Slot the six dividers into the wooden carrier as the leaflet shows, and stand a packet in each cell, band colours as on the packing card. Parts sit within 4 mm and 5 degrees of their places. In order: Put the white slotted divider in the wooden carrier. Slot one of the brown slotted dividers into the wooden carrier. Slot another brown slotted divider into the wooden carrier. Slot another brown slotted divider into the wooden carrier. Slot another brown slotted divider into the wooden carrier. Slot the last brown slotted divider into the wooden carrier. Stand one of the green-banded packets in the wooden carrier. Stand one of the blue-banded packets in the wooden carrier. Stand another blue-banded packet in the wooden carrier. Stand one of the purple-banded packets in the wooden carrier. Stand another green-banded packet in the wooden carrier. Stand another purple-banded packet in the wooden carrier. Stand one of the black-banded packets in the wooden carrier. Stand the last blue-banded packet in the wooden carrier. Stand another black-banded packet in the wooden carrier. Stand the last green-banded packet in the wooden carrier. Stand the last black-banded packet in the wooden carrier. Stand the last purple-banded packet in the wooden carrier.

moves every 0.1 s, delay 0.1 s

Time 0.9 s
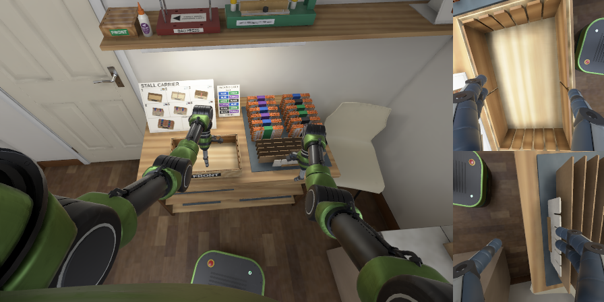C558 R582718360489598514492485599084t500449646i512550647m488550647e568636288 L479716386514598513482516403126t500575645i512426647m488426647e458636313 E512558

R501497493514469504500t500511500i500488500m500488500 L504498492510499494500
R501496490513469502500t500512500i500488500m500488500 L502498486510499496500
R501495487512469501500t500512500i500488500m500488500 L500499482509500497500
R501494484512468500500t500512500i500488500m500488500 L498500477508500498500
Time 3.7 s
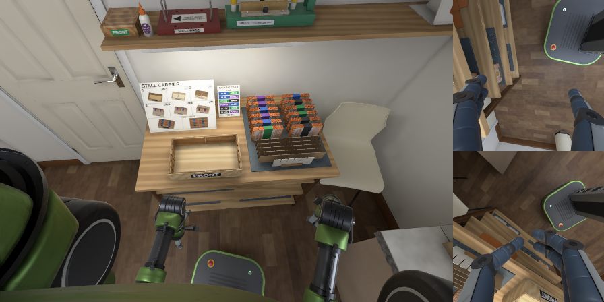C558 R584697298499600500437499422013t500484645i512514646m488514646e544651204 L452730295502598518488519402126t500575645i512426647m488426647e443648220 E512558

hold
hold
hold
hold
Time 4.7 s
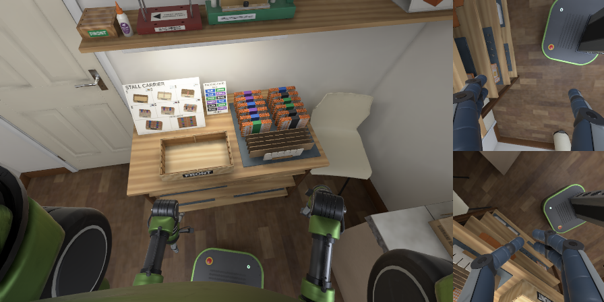C559 R576696307500600500449500414013t500484645i512514646m488514646e547651209 L444730287500598517501517402126t500575645i512426647m488426647e445648212 E505559

E417513
E445509
hold
hold
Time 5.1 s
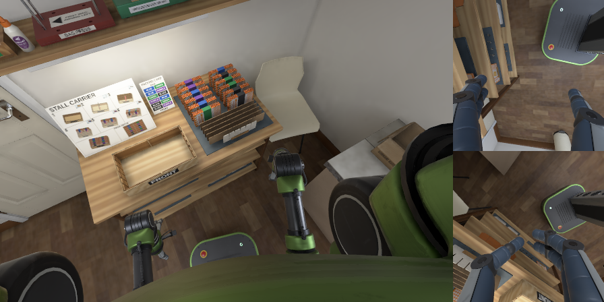C562 R548695329500600500479500402013t500484645i512514646m488514646e552650227 L430729268494598516532517407126t500575645i512426647m488426647e455647197 E486562

hold
hold
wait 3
B502495506
B506487515
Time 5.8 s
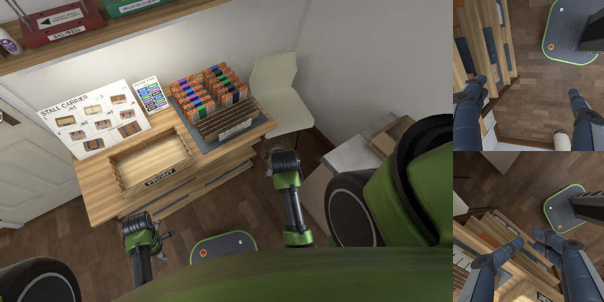C562 R546695330500600500481500402013t500484645i512514646m488514646e552650228 L429729266494598516534517408126t500575645i512426647m488426647e455647196 E485562

B510477526
B514468536
B518460546
B522454554
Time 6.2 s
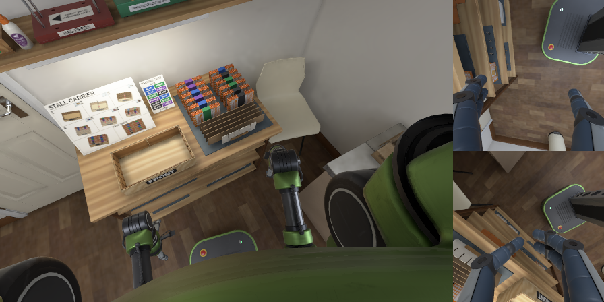C562 R547694331500600500481500402013t500484645i512514646m488514646e554650230 L430730267494598517534518408126t500575645i512426647m488426647e457647197 E485562

B525449561
B527444566
B529441570
B530440572
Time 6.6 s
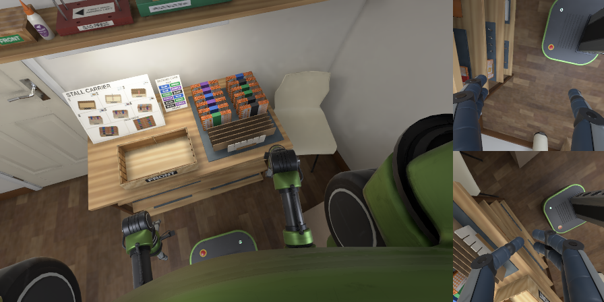C562 R546695331500600500481500402013t500484645i512514646m488514646e552650229 L429729267494598517534518408126t500575645i512426647m488426647e455647197 E485562

B530440572
B529441570
R499500500 B528443567
B526448562
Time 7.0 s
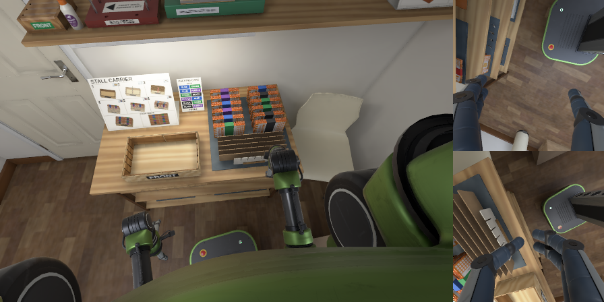C562 R545695331500600500481500402013t500484645i512514646m488514646e552650229 L429729266494598516534518408126t500575645i512426647m488426647e455647196 E485562

B523453555
B519460547
B515467539
B511476529
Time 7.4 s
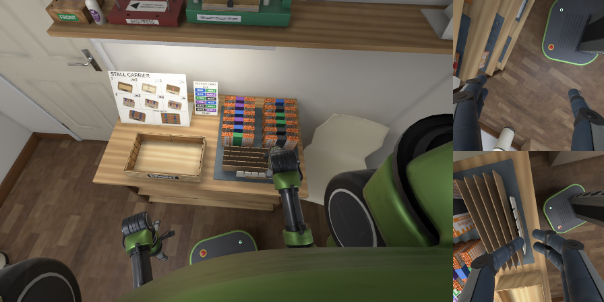C562 R545695330500600499481499402013t500484645i512514646m488514646e551650227 L428729266494598516534517408126t500575645i512426647m488426647e454647195 E485562

B506485518
B502494507
hold
hold
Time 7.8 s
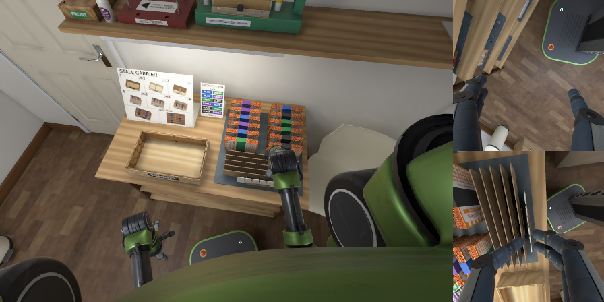C562 R545695330500600499481499402013t500484645i512514646m488514646e551649227 L428729266494598516534517408126t500575645i512426647m488426647e454647195 E485562

hold
hold
hold
hold
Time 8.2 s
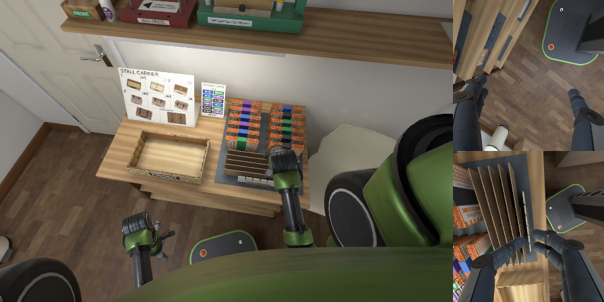C562 R546695330500600500481500402013t500484645i512514646m488514646e553650229 L430729266494598516534518408126t500575645i512426647m488426647e456647196 E485562

R500504500e500504500 L500504500e500504500
R499511499e500511500 L500511499e500511500
R499520499e500519500 L499521499e500520500
R500529499e500525499 L500529499e500526501
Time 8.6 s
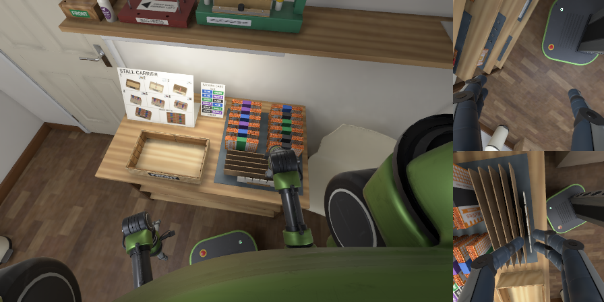C562 R546695330500600500481500402013t500484645i512514646m488514646e552650228 L429730266494598516534517408126t500575645i512426647m488426647e455647196 E485562

R500533500e500528499 L500533500e499529501
R501533500e500529499 L500532500e499529501
R500530500e500529500 L500530500e500529501
R500528500e500529500 L500529500e500529500
